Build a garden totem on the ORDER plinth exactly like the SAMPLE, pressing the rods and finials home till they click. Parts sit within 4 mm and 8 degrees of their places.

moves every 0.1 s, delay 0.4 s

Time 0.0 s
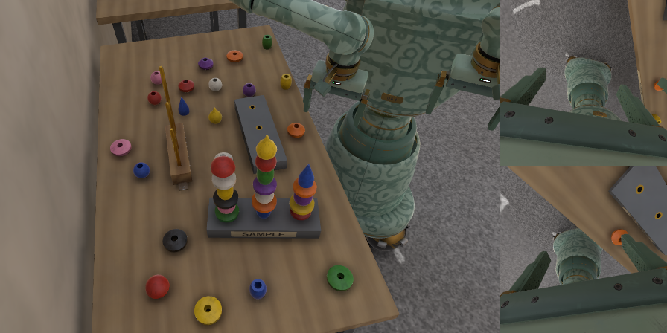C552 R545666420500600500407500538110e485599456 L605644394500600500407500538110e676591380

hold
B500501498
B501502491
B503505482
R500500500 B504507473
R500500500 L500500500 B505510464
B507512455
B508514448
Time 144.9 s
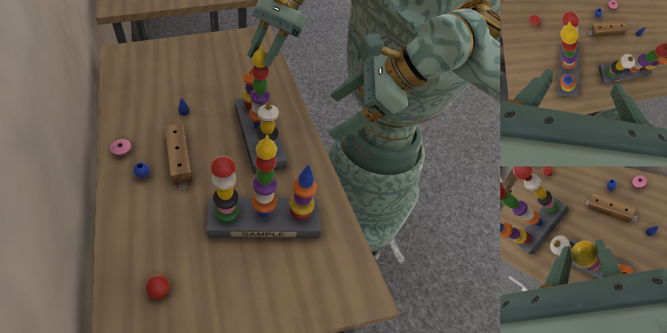C552 R502643442457577452426500567039e503578532 L535626378436577510516500599090e631612344

R501499500500500500510
hold
hold
R500499501
R501498502
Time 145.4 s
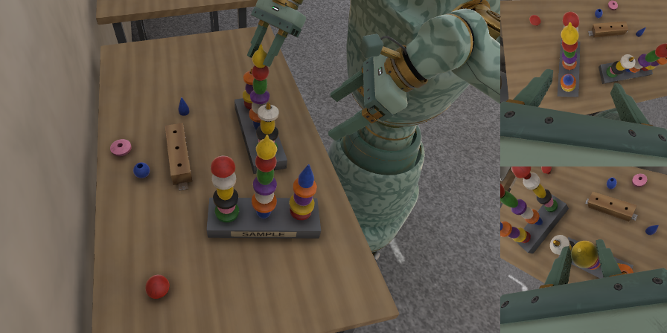C552 R502643442457577453426500567039e503578532 L535626378436576510516500599090e631612344

R505494506
R509490512
R510489522500502500500
R506493531500503500500
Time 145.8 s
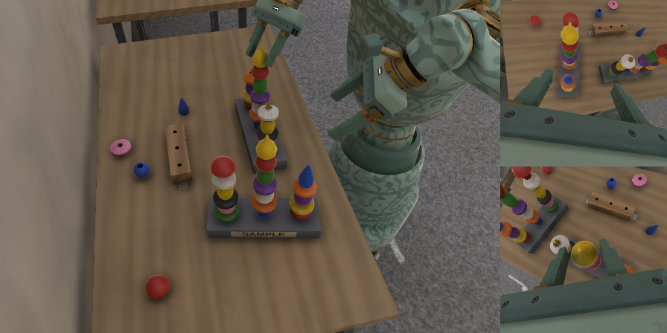C552 R503642442457577453426500567049e503578532 L535626378436576510516500599090e631612344

R496503535500504500500
R485514533500506500500
R473525525500508500500
R464533516501509500500
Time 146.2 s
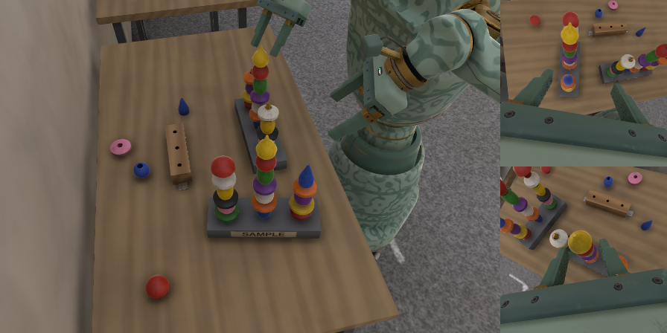C552 R506639448456577453427500568049e505575536 L535626378436576510516500599090e631612345

R459537510501509500500
R459538506500509501500
R459539506500510501500
R460539508500510501500e490527498
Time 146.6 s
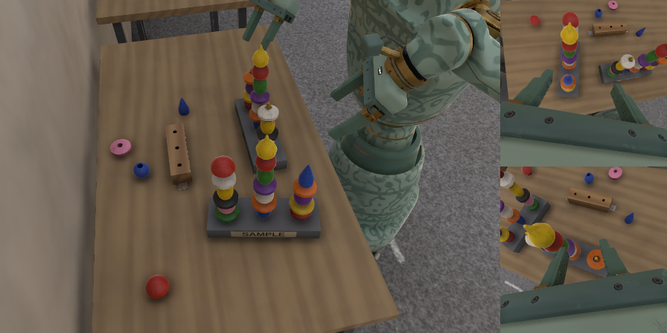C552 R498646460453577457433501574049e504579548 L535626378436576510516500599090e631612345

R461540510500510500500e492525497
R462540511500509500500
R463541510500509501500
R464541509500509501500
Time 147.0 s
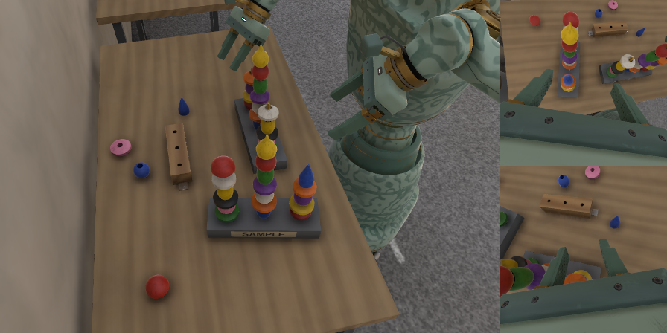C552 R479664464446577465446500584049e497595548 L535626378436576510516500599090e631612344

R466540507500509500500
R470536505500508500500
R478528503499505500500
R485518501499503501500e498511491
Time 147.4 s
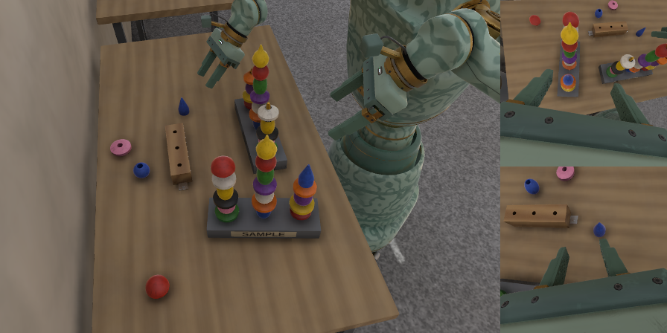C552 R463682468442577473457500590049e494607546 L535626378436576510516500599090e631612344

R493508500e499504494
R498502500
R500499500500500500500
hold
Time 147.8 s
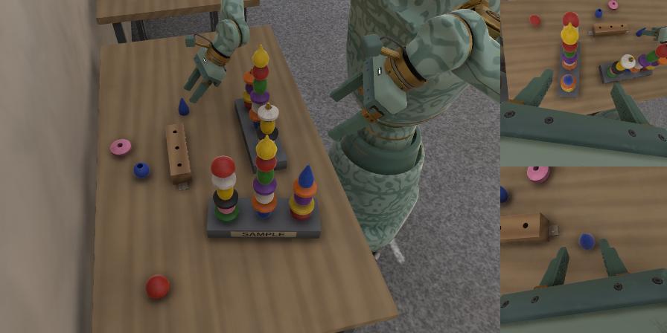C552 R452694470440577478465500594049e493615543 L535626378436576510516500599090e631612344

hold
hold
hold
R495506498
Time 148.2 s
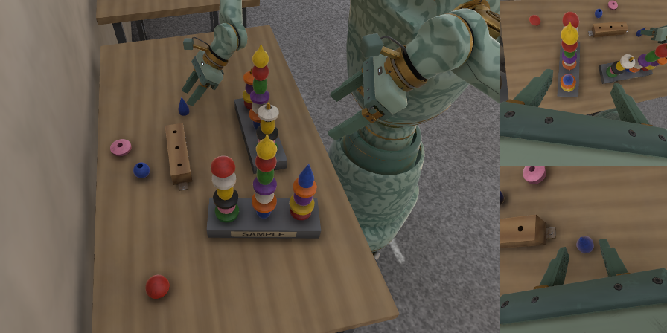C552 R452695470440577478465500594049e493616542 L535626378436576510516500599090e631612344

R490514496
R488520496
R489521496
R493516498
R497510499
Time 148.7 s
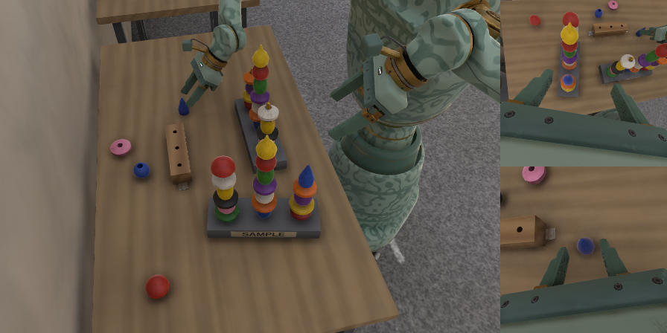C552 R450698469440577478465500594049e493618541 L535626378436576510516500599090e631612344

hold
hold
hold
R500499500500500500473
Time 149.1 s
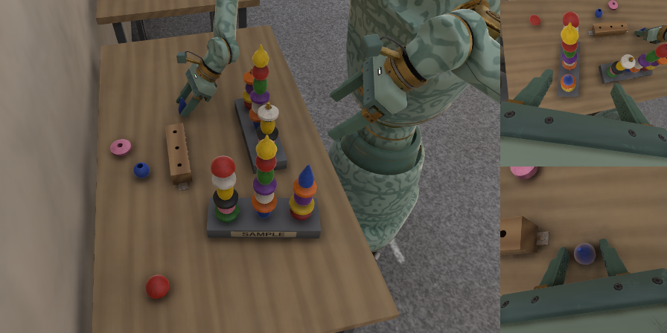C552 R446705468440577478465500594049e493623538 L535626378436576510516500599090e631612344

hold
hold
hold
R503495501
R506488501
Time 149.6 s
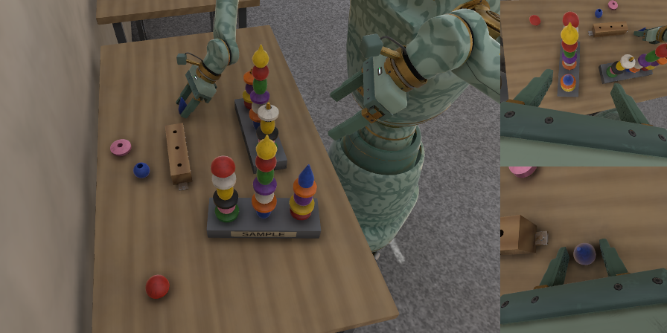C552 R446705467440577478465500594031e493623538 L535626378436576510516500599090e631612344

R513479502e500484507
R522472504e500478510
R531466505
R537464505
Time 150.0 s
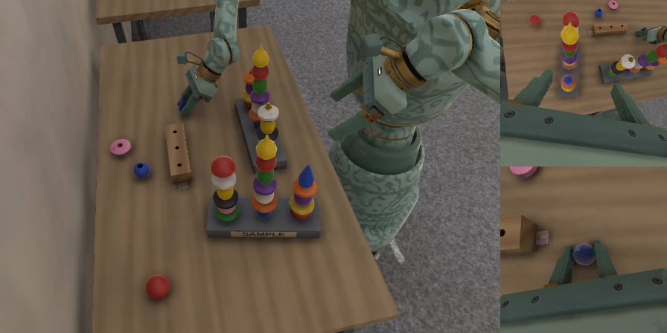C552 R447704468440577478465500594031e493623538 L535626378436577510516500599090e631612344

R538462501
R536461496e503473499
R535459491500502500500e503469490
R535459489500503500500e505466483
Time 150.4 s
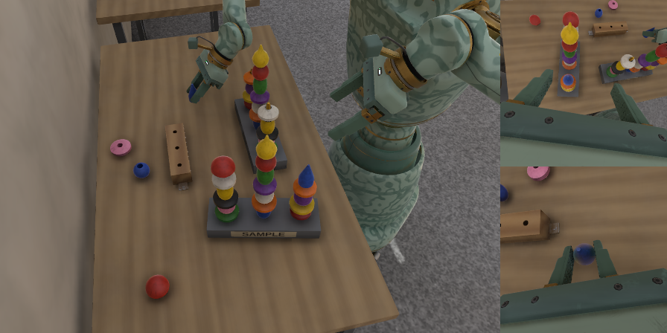C552 R459690469440576477465500594031e493613544 L535626378436576510516500599090e630612344

R537461491501504500500
R540462494500505499500
R541467495500506499500
R539471495500506500500
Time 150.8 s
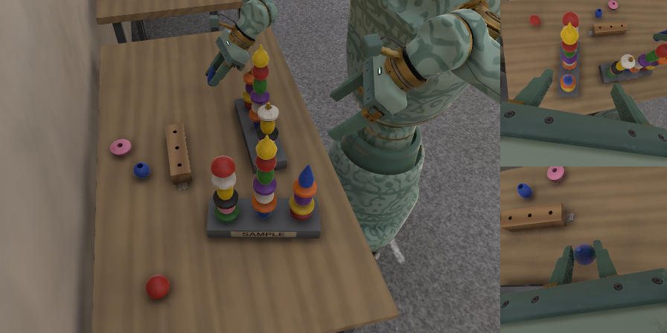C552 R474673467439576479467500594031e494600541 L535626378436577510516500599090e630612344

R533481496501505500500
R526493497501504500500
R516500498
hold
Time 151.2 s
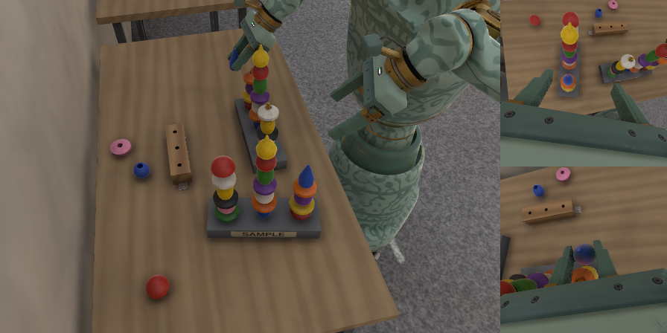C552 R488661465438577483473500596031e497589535 L535626378436577510516500599090e631611345

hold
hold
R502506500
R503512500
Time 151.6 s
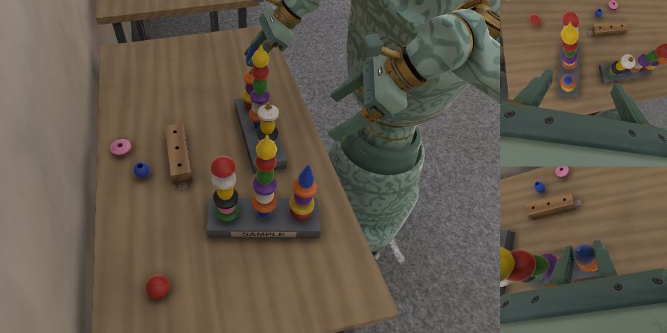C552 R497658464437576486478499598031e501581526 L535626378436577510516500599090e631611345

R502514500
R501512500
R501507500
R501503501
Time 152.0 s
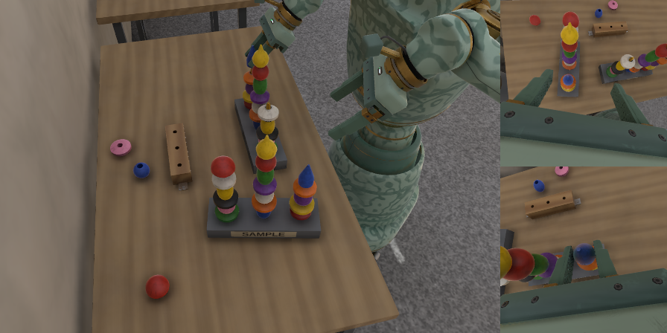C552 R497660464437576486478499598031e501582526 L535626378436576510516500599090e631611345

hold
R502500500499500499500
hold
hold
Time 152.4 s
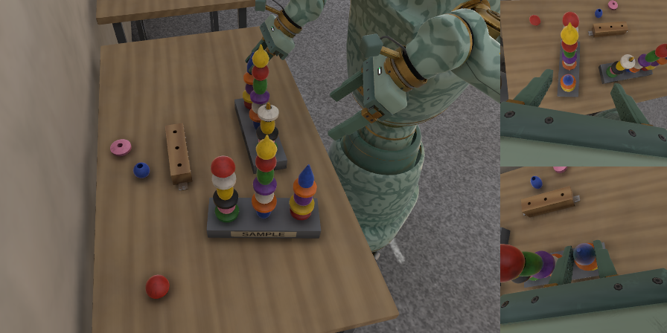C552 R497664464437576486478499598031e500584523 L535626378436576510516500599090e631611345

R500505500
R499510500
R499510500
R499511500
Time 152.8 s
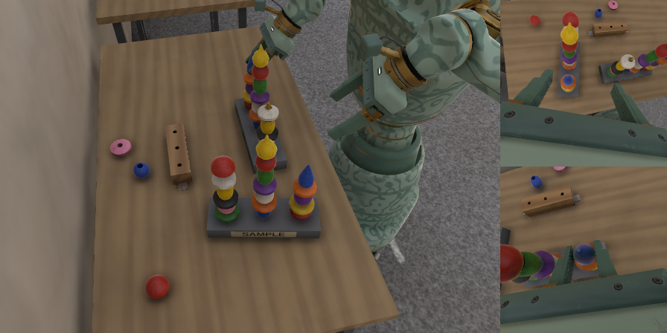C552 R497664464437576486478500598031e500585523 L535626378436577510516500599090e631611345

hold
R499510500
hold
R499508500500500498500
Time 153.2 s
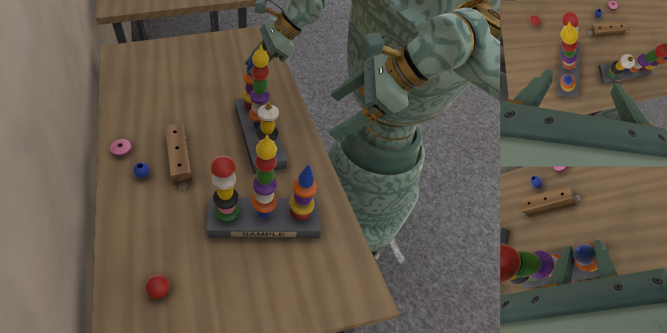C552 R497665464436575485478500598032e500586523 L536626378436576510516500599090e631611345

hold
R500504500
R501500501
R501499501
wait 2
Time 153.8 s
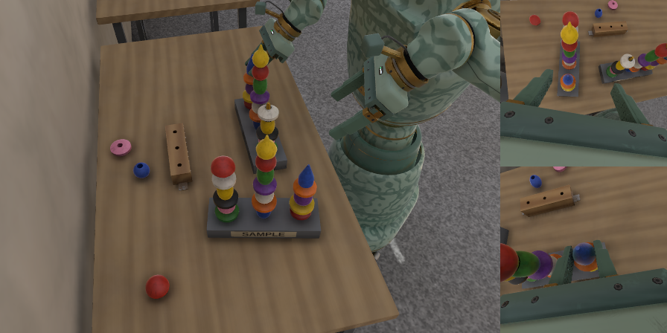C552 R497666464436576486478500598031e499586522 L536626378436576510516500599090e631611345

hold
R501499500500500500510
hold
hold
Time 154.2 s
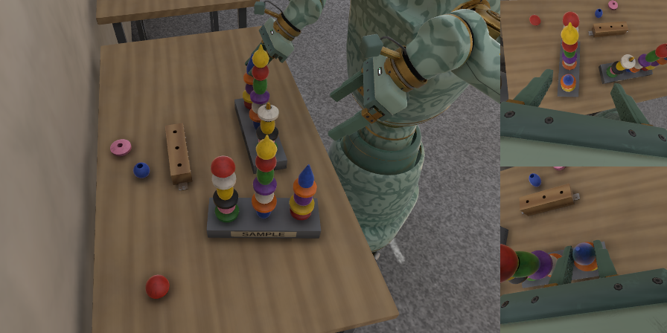C552 R497666464437576486478500598031e499586523 L535626378436576510516500599090e631612344

hold
R500498500
R500492500
R500485500500499500500
R496477501500498500500
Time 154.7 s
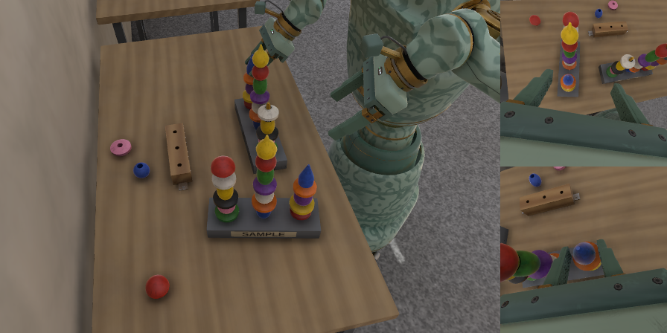C552 R497666464437576486478500598041e500586523 L535626378436576510516500599090e631611345

R490470503500497500500
R484463505
R481458505
R480455505500502500500
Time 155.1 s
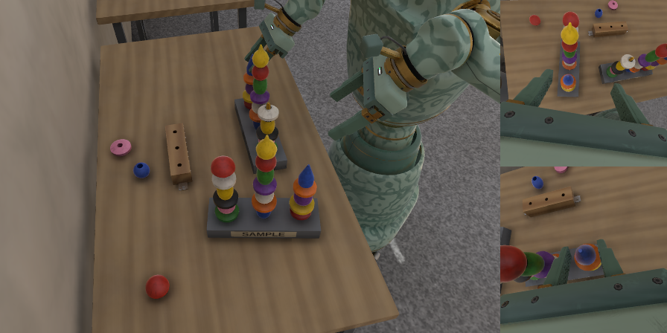C552 R497660464437576485476500597041e501583526 L535626378436576510516500599090e631611345

R479455505500504500500
R480459504500504500500
R482465502500504500500
R486474502
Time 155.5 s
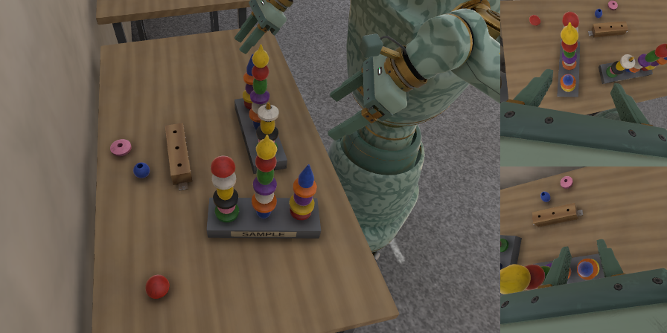C552 R490646465438577484475500597041e503578536 L535626378436576510516500599090e631611345

R491482501500502500500
R496491501
hold
R500499500
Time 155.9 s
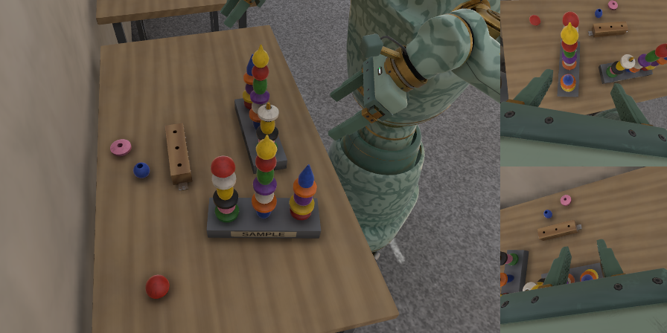C552 R482628467437577487481500598041e507572543 L535626378436576510516500599090e631611345

hold
B500501500
B503508500
B509521500
B515535500
B520546500
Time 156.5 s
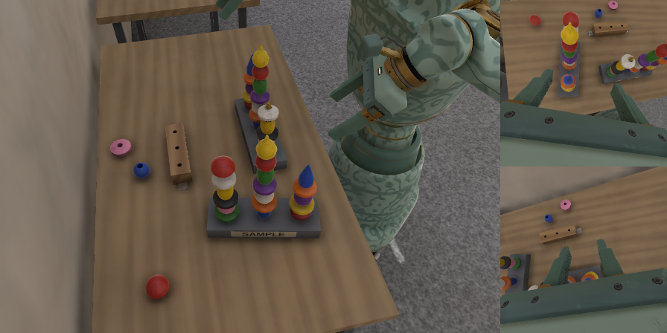C552 R481626467437577488482500598041e508571543 L535626378436576510516500599090e631611345

B522551500
B521549500
B518543499
B514532499
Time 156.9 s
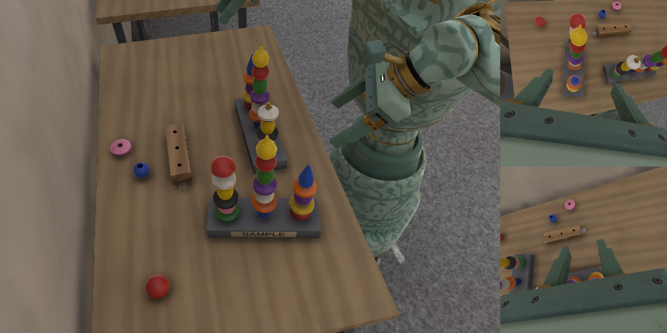C552 R480626459437577488481501598041e508571535 L535625370436577510516500599090e630611336

B508517500
hold
hold
hold
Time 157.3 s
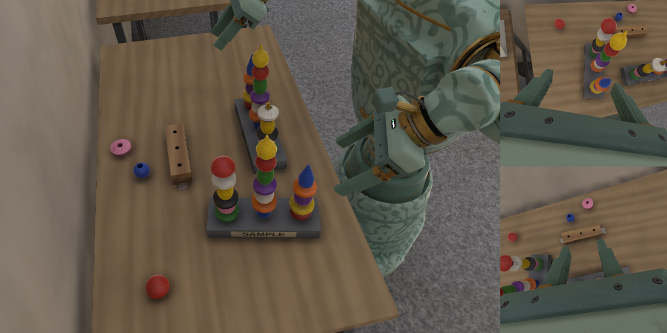C552 R479626434437577488482500598041e507571509 L534626345436576511516500599090e629611310

hold
hold
hold
hold
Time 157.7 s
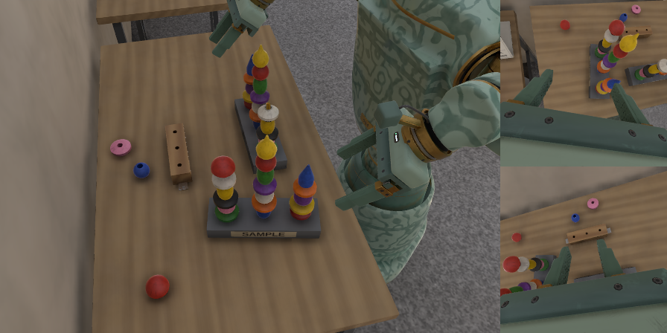C552 R479626432437577488482500598041e506571508 L534626343436576510516500599090e629611309

hold
hold
R498492505 L494505499500499500500
R495483510 L487511499500498500500
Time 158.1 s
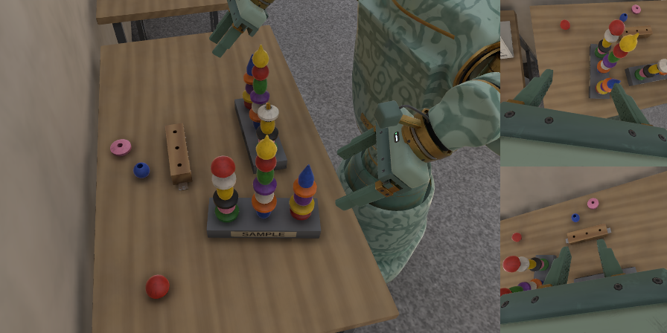C552 R479626432437577488482500598041e506571508 L534626343436576510516500599090e629611309

R491473515 L477520498500497500500
R489469518 L469526496500496500478
R491472516 L463531494500495500500
R493480512500500501500 L461533494500494500500
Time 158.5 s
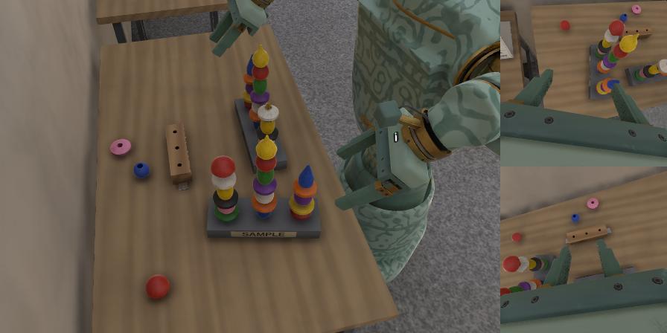C552 R479625432437577488482500598041e507571509 L533626343436576510516500599090e628611309

R497489506 L460535494500494501500
R499496502 L459534494500494501500
L459534494499494501500
L460534494499494500500e462506504
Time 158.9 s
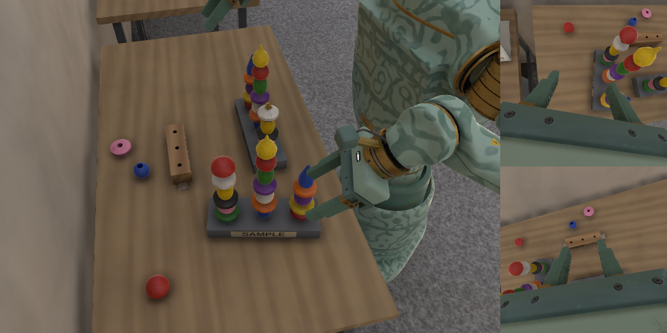C552 R475614439437577488482501598041e510569517 L520637341436577507510500599068e619611308

L460534494500494500500e463507506
L460534494500494501500e463510508
L460534494500494501500
L460534494499494501500
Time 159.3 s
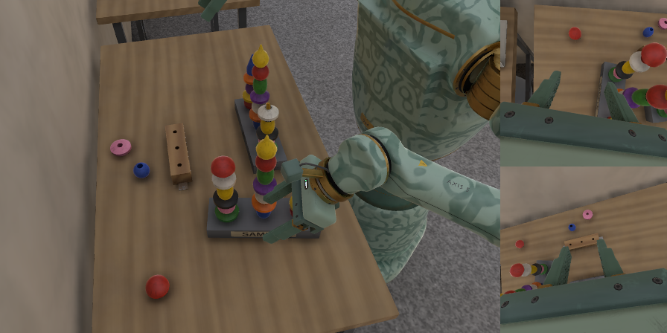C552 R474611440437576488481500598041e510569518 L503651338436577501502500600068e604614308

L459534494499494501500
L460534494500494500500
L460533494500494500500
L460532494500494501500
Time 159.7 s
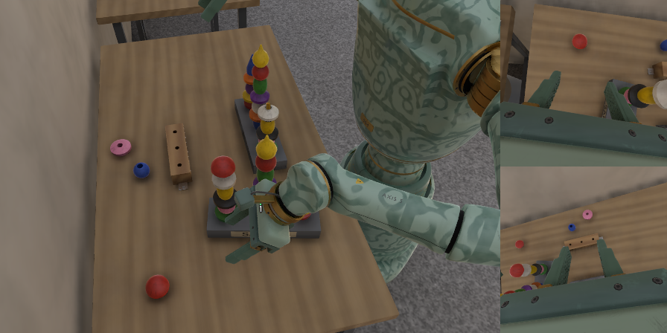C552 R474611440437576488482500598041e510569518 L484668335436577495492500600068e584619312

L462531494499495501500
L467529494499495501500
L475522496
L484514497500498500500
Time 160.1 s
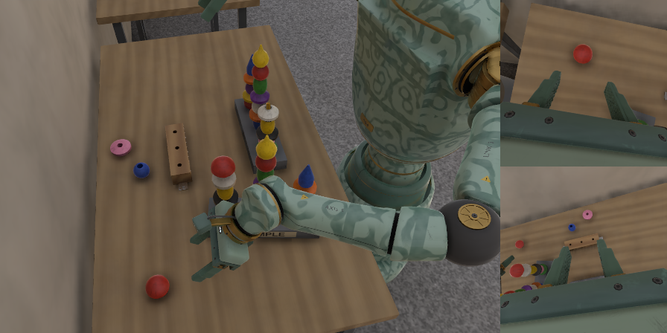C552 R474611440437576488482500598041e510569518 L466682333437577490484500599068e568627322

L493506498
hold
hold
L500499500
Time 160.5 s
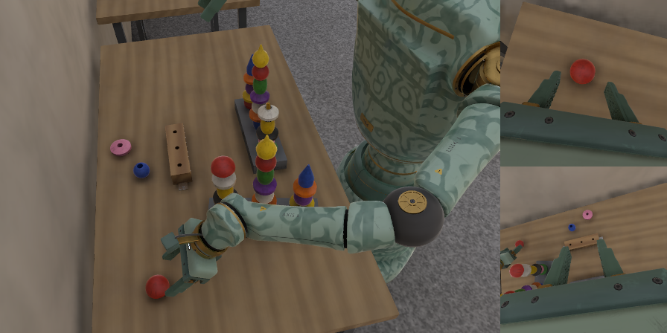C552 R474611440437576488482500598041e510569518 L455693331437577487479500598068e559633330

hold
L499501500
L495506498
L490512497
L487517497
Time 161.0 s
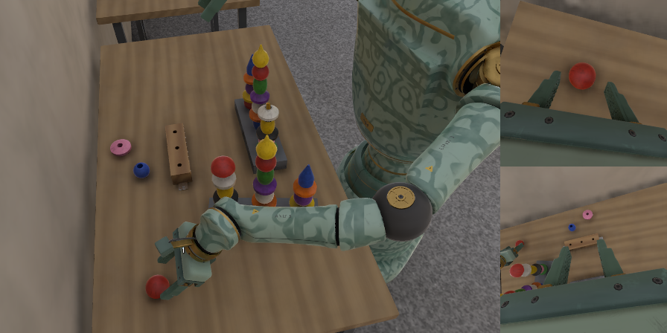C552 R474611440437576488482500598041e510569518 L452694330438577486478500598068e557634333

L487519498
L492515499
L497508499
L500503499
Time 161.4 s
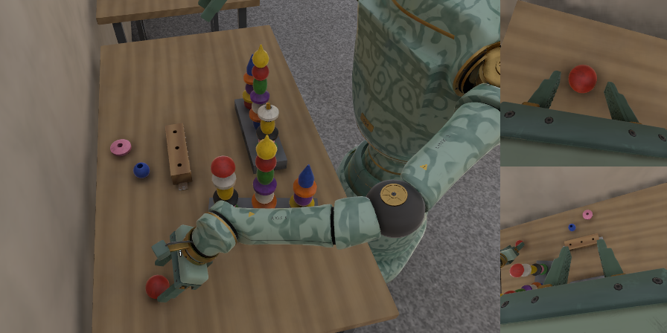C552 R474611440437576488482500598041e510569518 L449698329438577486478500598068e553637338

hold
hold
L500499500500500501471
hold
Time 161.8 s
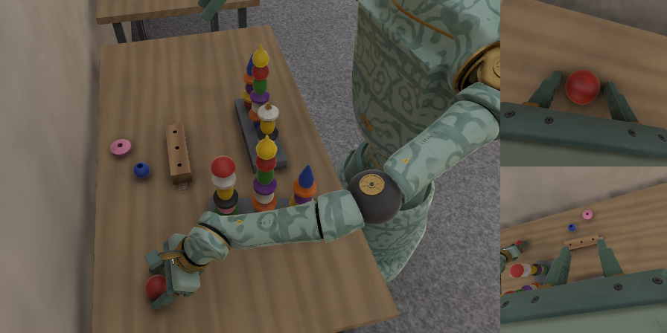C552 R474611440437576488482500598041e510569518 L446703329438577486478500598068e550640344

L500499500500500500500
hold
L500498501
L502490502
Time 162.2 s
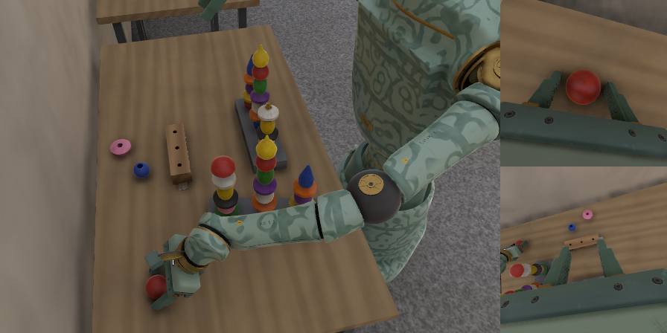C552 R474611440437576488482500598041e510569518 L446704329437577486478500598067e550641344

L503480503e505485486
L504466506
L506456510
L506449513
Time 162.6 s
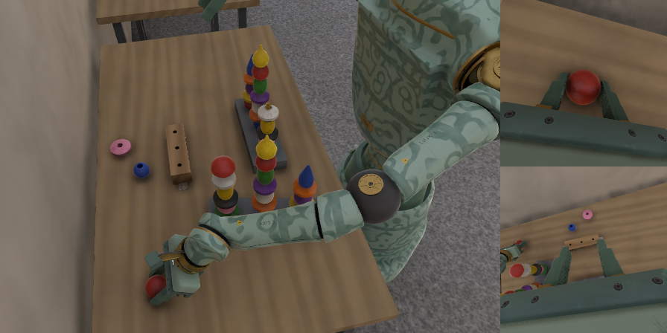C552 R474611440437576488482500598041e510569518 L446704329437577486478500598048e550641344

L506446515500499500500
L506445519e504470490
L506446521500499500500e502469494
L506448525500498500500
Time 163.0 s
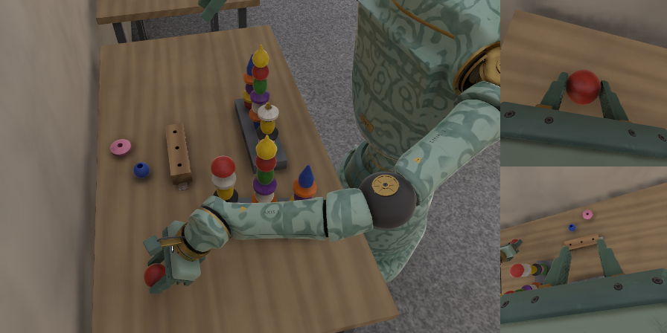C552 R474611440437576488481500598041e510569518 L448691331437576486478500598048e553633336

L506451529500497500500
L507456537500497500500
L508462543500497500500
L511472549500496499500
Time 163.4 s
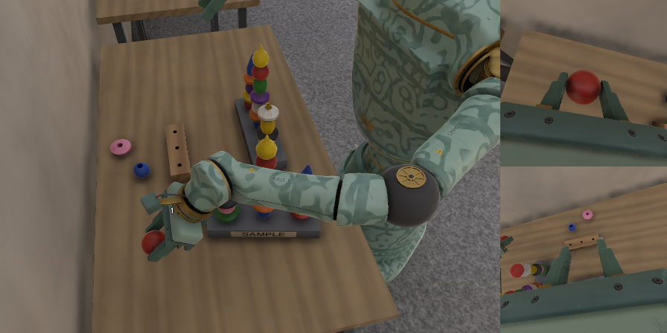C552 R474611440437576488482500598041e510569518 L450669339437576485477500597048e555620332

L515480552500496499500e490479516
L521489552e493481513
L528494550500499500500e496483510
L535498546e499486506
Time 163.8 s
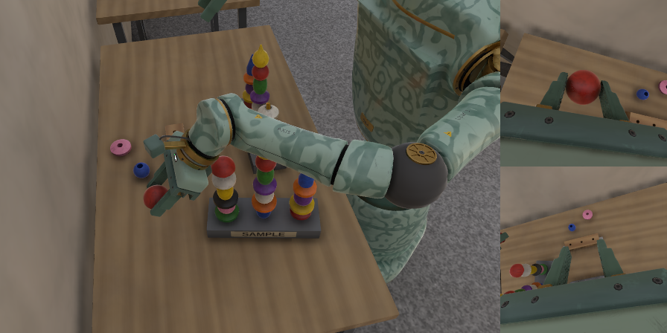C552 R474611440437576488482500598041e510569518 L453651353438576482473500596048e554610334

L539500543501501500500e500486505
L542502540501502499500
L543503538500503499500
L543502538500503499500
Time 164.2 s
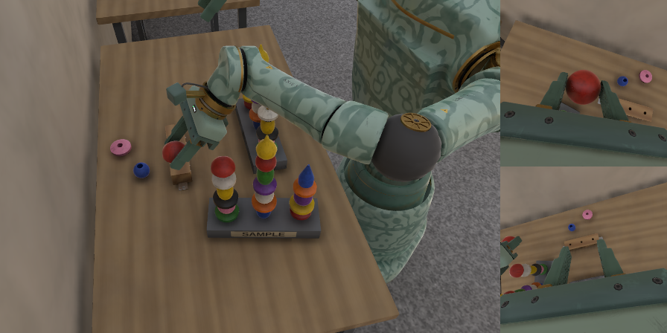C552 R474611440437576488482500598041e510569518 L462646374439576479469501595048e551602339

L542500540501503500500
L541500541501503500500
L540500542500503499500
L537502541500503499500
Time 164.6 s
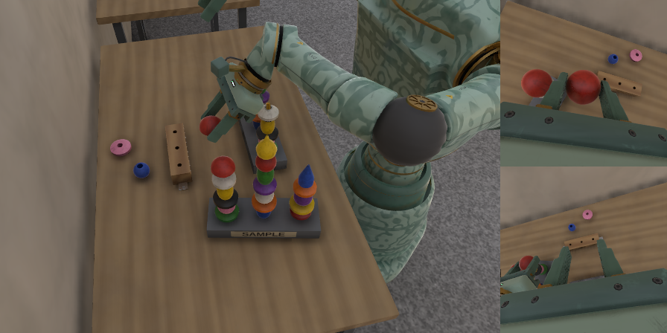C552 R474611440437576488482500598041e510569518 L479646391438576481471500596048e551597341

L533504538
L524506529500502499500
L515507520
L507505510
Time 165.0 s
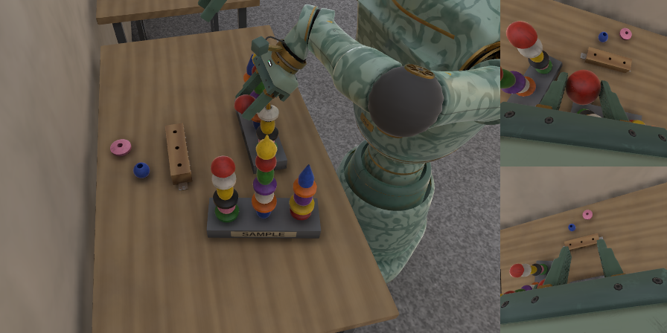C552 R474611440437576488482500598041e510569518 L496647408437576484475500597048e548589349

hold
hold
L501506499
L501512499
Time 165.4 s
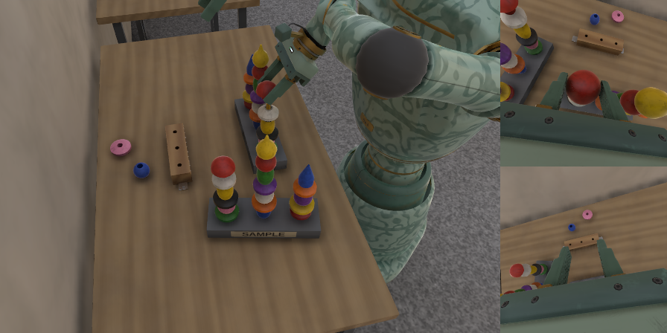C552 R474611440437576488482500598041e510569518 L506649420437577485477500597048e545584360

L501514499
L501512500
L501508500
hold
